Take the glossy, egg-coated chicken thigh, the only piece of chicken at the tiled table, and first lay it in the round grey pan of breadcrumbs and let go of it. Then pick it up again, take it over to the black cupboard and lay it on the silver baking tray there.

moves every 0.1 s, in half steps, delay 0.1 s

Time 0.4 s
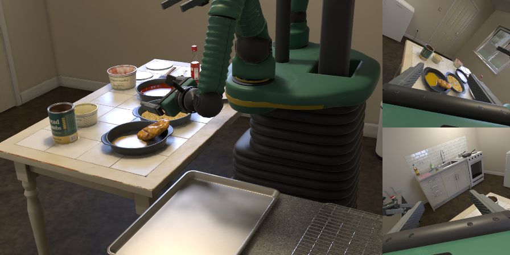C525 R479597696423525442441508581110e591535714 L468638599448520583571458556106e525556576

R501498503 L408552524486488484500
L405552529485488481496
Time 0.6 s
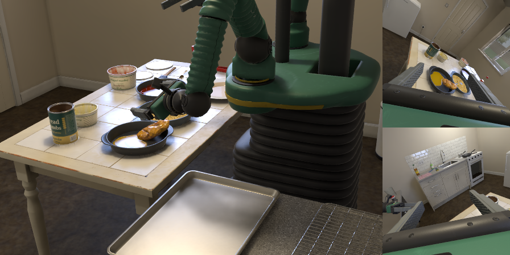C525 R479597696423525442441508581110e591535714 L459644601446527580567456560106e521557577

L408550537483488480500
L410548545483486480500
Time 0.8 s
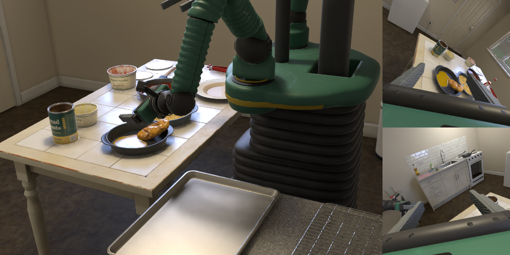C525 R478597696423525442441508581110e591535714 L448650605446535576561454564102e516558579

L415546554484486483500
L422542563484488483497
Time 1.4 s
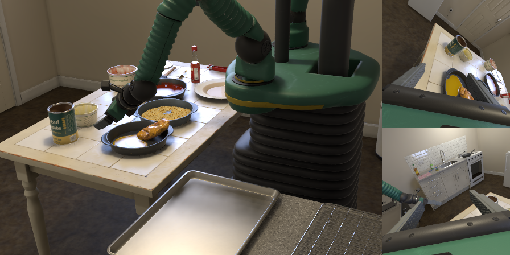C525 R478597697423525442441508581110e591535714 L423664626446555564544454577099e501559590

L468526599486490484500
L482524603485488485500
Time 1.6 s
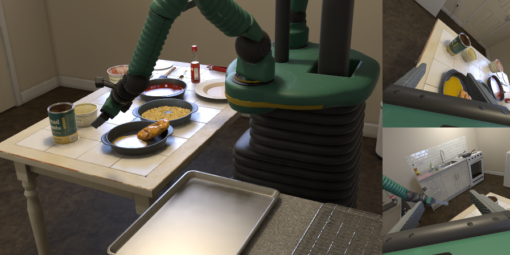C525 R478597697423525442441508581110e591535713 L418667636448561559539455580095e496559595

L498522607485488485500
L513518609486490484496
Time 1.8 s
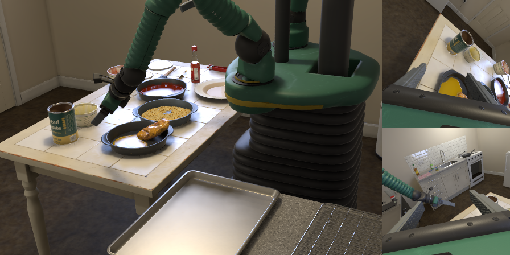C525 R478597697423525442441508581110e591535713 L417670647449567554533457584095e493558601

L527516607486490484500
L541514603486490484500
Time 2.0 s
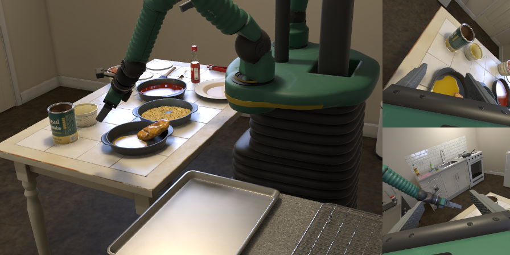C525 R478597697423525442441508581110e591535713 L418673658452572549528459587091e491557608

L552514598487490482500
L562514592487488482496
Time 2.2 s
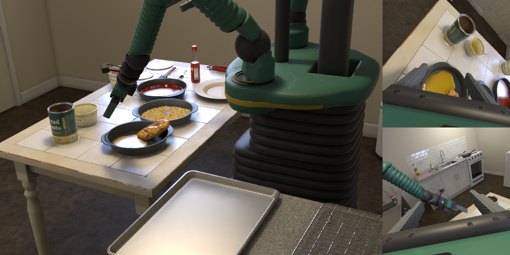C525 R478597697423525442441508581110e591535713 L422675669455578544522462590091e490555618

L578514580485488481500
L591512568483488480500
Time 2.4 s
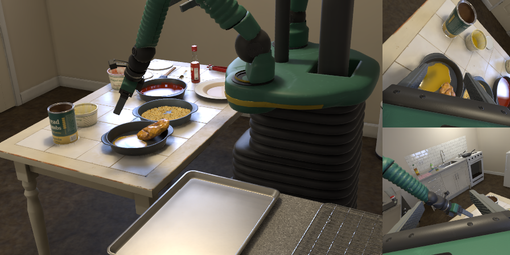C525 R478597697423525442441508581110e591535713 L429677678459583538515465592087e492554629

L602512551483488480500
L607514538485488481496
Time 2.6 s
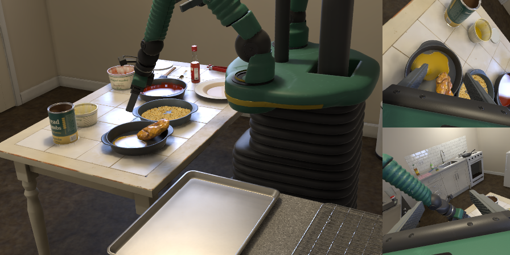C525 R478597697423525442441508581110e591535713 L439678685463588531509470595087e496551640

L598528529485490481500
L582548525487490482500
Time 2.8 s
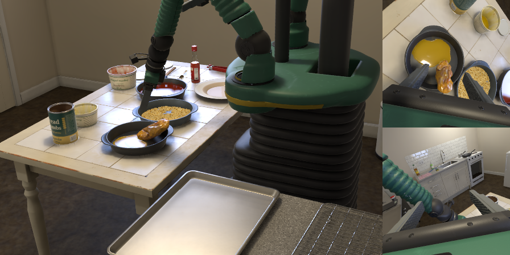C525 R479597697423525441441508581110e591535713 L451680689468591525502474597083e502549648

L553544519490494488500
L522520509
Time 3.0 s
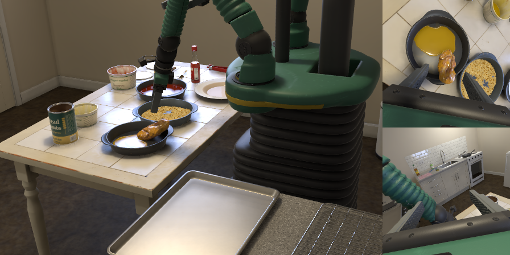C525 R479597697423525442441508581110e591535713 L458686691473594520498479598083e504551655

L506502501
hold
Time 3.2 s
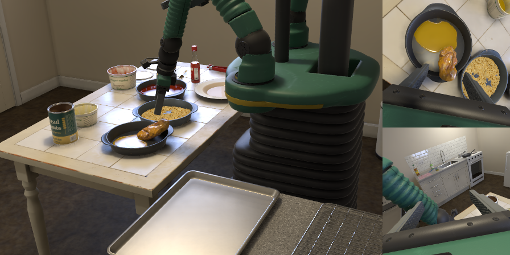C525 R478597697423525441441508581110e591535713 L459688692474595519497480598083e505552658

Le491500491
Le489500487
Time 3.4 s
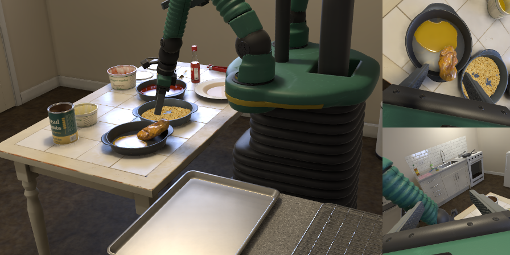C525 R479597697423525441441508581110e591535713 L460688692474595519497480598083e505552658

Le486502484
Le479502475
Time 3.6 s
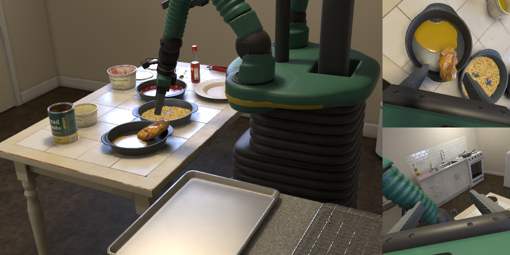C525 R479597697423525441441508581110e591535713 L460688692474595519497480598083e504552658

Le469504461
L498496499e457506448
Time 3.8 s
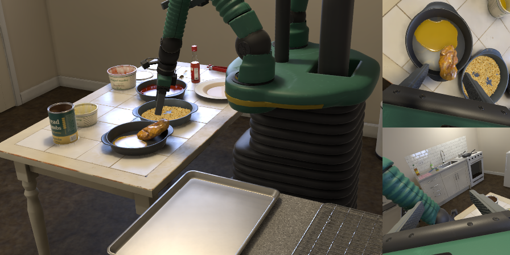C525 R479597697423525441441508581110e591535713 L461688692475595518497480598083e504552658

Le451508438
Le453512439
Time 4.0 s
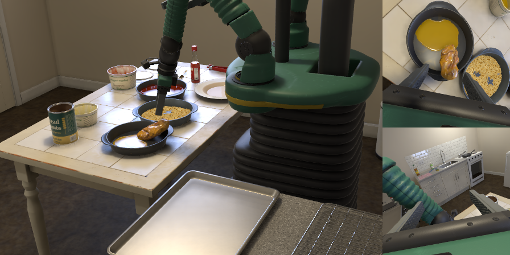C525 R479597697423525441441508581110e591535713 L460688692475595518497481598083e500553653

L497504501e459520458
L497522505501500498500e462528487
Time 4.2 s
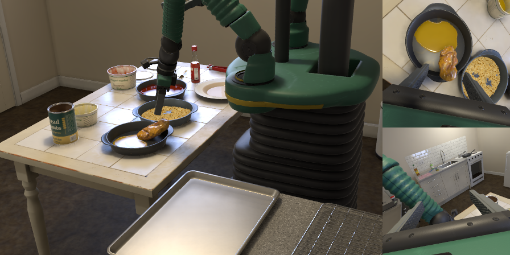C525 R478597697423525441441508581110e591535713 L460688692474595519497480598083e495554647

L498532508e468532506
L499520506500498500500e483520507
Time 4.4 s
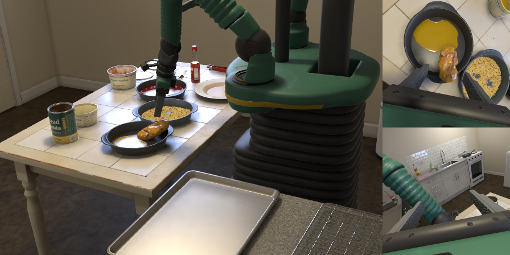C525 R478597697423525442441508581110e591535713 L459691692475595519497480598083e491557645

hold
hold
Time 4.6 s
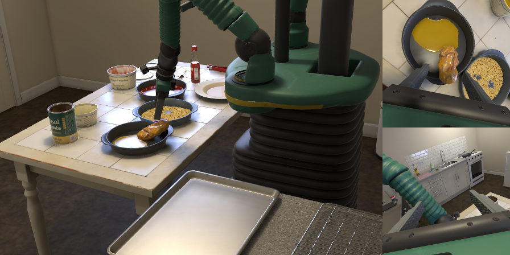C525 R478597697423525442441508581110e591535713 L459693693475595518496480598083e489559645

hold
hold
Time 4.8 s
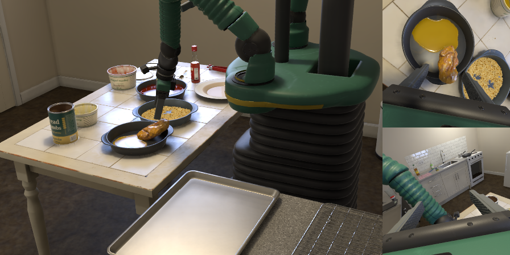C525 R479597697423525441441508581110e591535713 L459693693474595519496480598083e489559645

hold
L503496499
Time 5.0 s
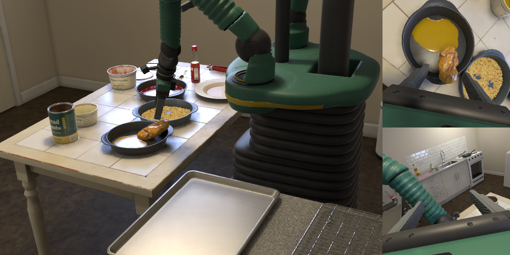C525 R479597697423525441441508581110e591535713 L459693693474595519496480598083e489559645

hold
hold
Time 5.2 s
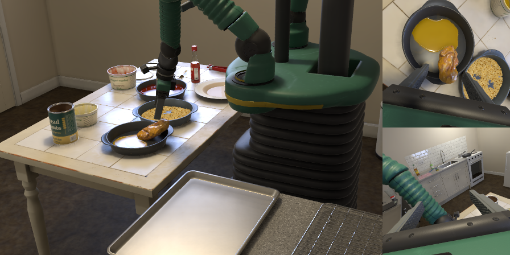C525 R478597697423525441441508581110e591535713 L459693693475595519496480598083e489559645

hold
hold
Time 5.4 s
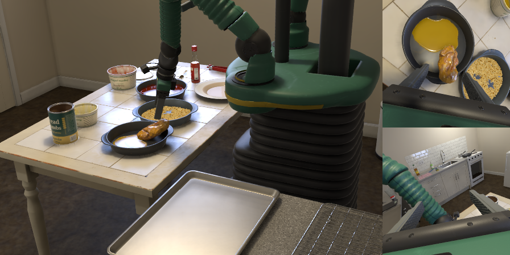C525 R479597697423525441441508581110e591535713 L459692693474595519496480598083e489559645

L495516504500502500500
L487536511
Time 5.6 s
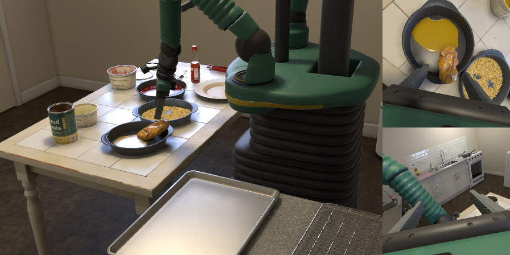C525 R479597697423525441441508581110e591535713 L459693693474595519496480598083e489559645

L480556517500502500500
L475568521
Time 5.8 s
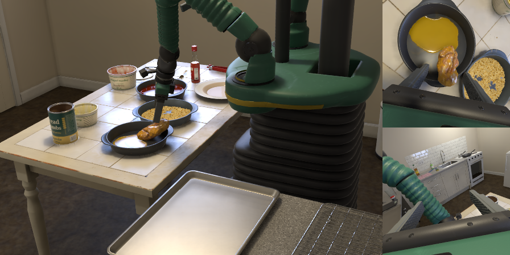C525 R479597697423525442441508581110e591535713 L457698695475595519497480598083e486563646

L475574521500502500500
L479572518
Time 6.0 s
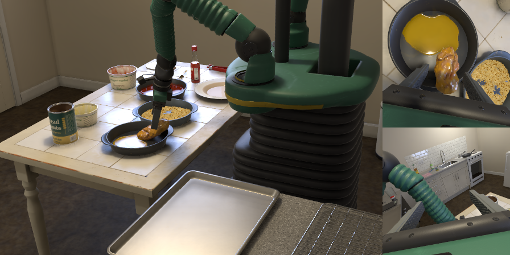C525 R478597697423525442441508581110e591535713 L454706697475595519498480598083e481570648

L485558512
L489540508
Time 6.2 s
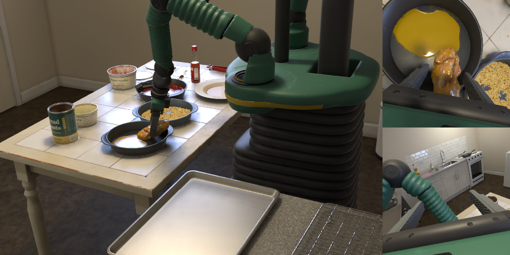C525 R478597697423525442441508581110e592535713 L452714699476595518498481598083e477578650

L495520504
hold
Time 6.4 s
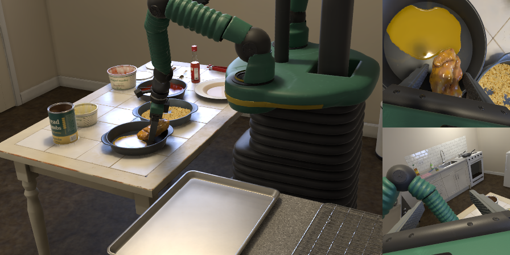C525 R478597697423525442441508581110e592535713 L451718699476595519498480598083e474583651

hold
L503496499500500500463
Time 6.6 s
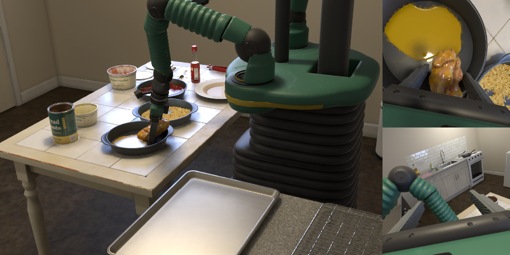C525 R478597697423525442441508581110e592535713 L451718700475595519498480598083e474584651

hold
hold
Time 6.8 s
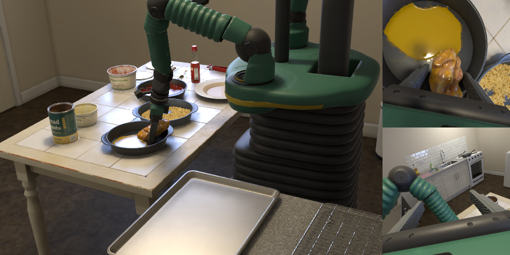C525 R478597697423525441441508581110e592535713 L451718700476595519498480598076e474584651

hold
hold
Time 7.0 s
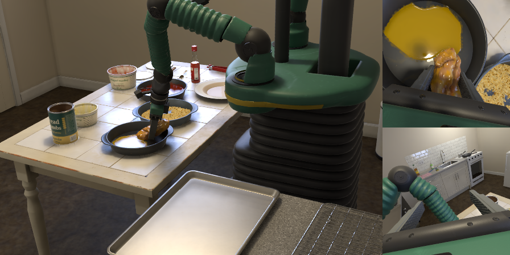C525 R478597697423525441441508581110e591535713 L451718700476595519498480598053e474584651

hold
L503494499
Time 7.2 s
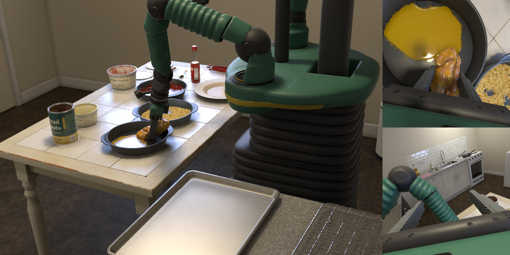C525 R478597697423525441441508581110e591535713 L451718700476595519498480598052e474584651

L503472499
L502446501
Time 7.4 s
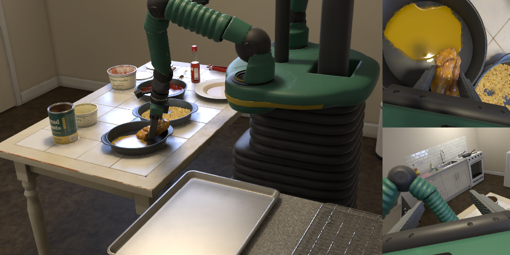C525 R478597697423525441441508581110e591535713 L451718700476595519498480598051e474584651

L503426511
L508416520
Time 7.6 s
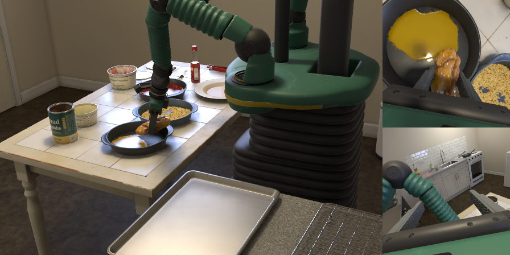C525 R478597697423525441441508581110e591535713 L451711700475595519498480598051e476579651

L510428528
L510450528
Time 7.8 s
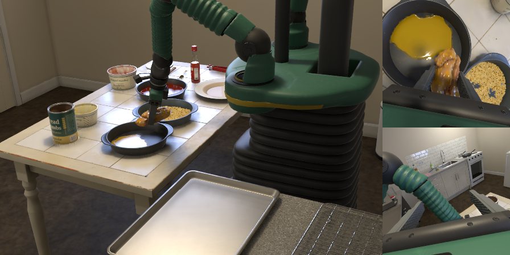C525 R478597697423525441441508581110e591535713 L451702703475595519498480598051e481571653

L506474519500500500500
hold
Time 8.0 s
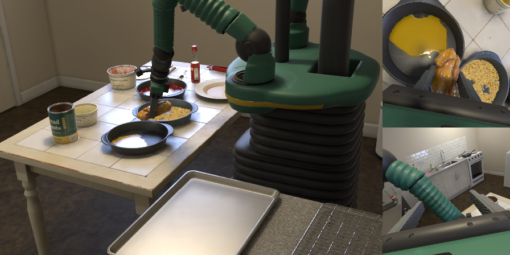C525 R479597697423525441441508581110e591535713 L452699705475595519498480598051e484568653

hold
hold
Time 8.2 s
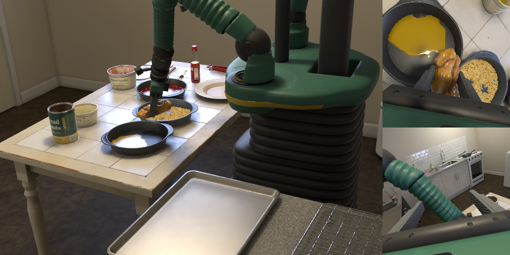C525 R478597697423525441441508581110e591535713 L452698706475595519498480598051e484568653

R504496540500510500500 L507496513498508504500
R502496582500522500500 L509496530497516505500
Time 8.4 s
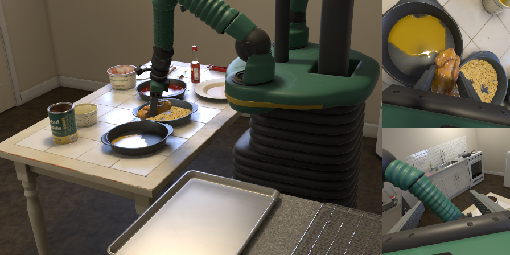C525 R478597698422525442442508581110e591535713 L452698706475595519499480598051e484568653

R505498607500528500500 L512496549496524507500
R507498615500532500500 L514496559495528509500
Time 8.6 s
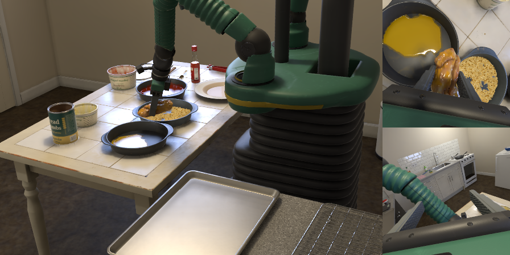C525 R478597708417525450450508586110e592535713 L453698710475595519507482598051e484569654

R510498618500532500500 L516496565493532510500
R514498618500532500500 L516494567494534511500
